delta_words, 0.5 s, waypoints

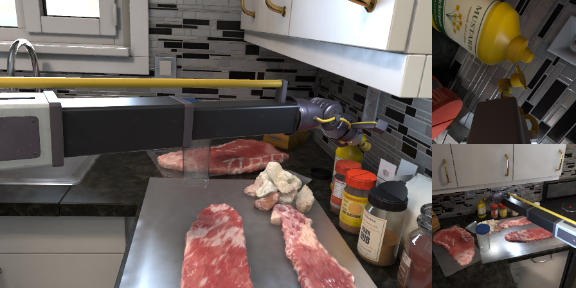R 396 284 883, 76 51 41, 9 -70 71, 40. Camera 439, 1 31 95, 100 -4 0

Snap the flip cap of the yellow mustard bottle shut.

R left 1 up 26 away 14 tipaway 3 tipright 6
